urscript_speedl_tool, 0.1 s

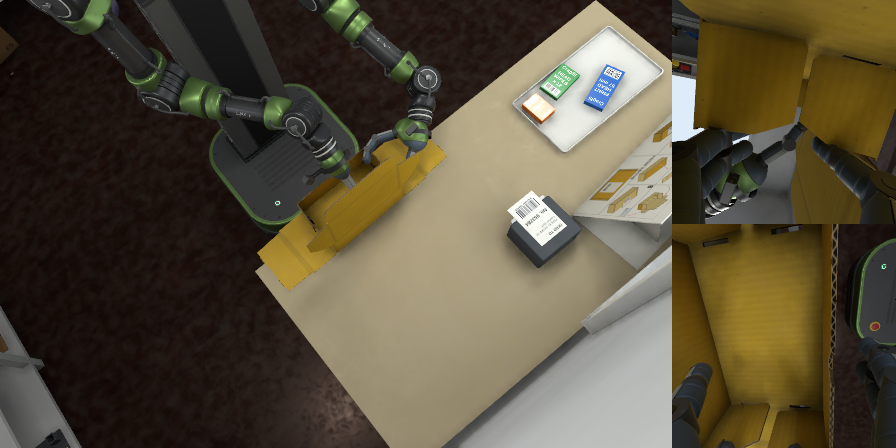R -186 1457 580, 10 99 -13, -63 16 76, 126, tips 0 -75 145, 12 73 147, -12 73 147. L -99 1434 614, -74 13 -66, 68 12 -73, 52, tips 0 34 146, 12 -34 146, -12 -35 147. Base. Camera 2334, -13 94 31, 99 14 0

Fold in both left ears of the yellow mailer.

speedl(in_tool([0.048, -0.024, -0.188, 0.00, 0.00, 0.00]), a=5) # right
rq_move(0) # right
set_thumb([0.000, 0.000, 0.000]) # right
set_index([0.000, 0.000, 0.000]) # right
set_middle([0.000, 0.000, 0.000]) # right
speedl(in_tool([0.005, 0.006, 0.028, 0.00, 0.00, 0.00]), a=5) # left
rq_move(132) # left
set_thumb([0.000, 0.016, -0.002]) # left
set_index([0.000, 0.000, 0.000]) # left
set_middle([0.000, 0.000, 0.000]) # left
set_base([0.000, 0.000, 0.00])
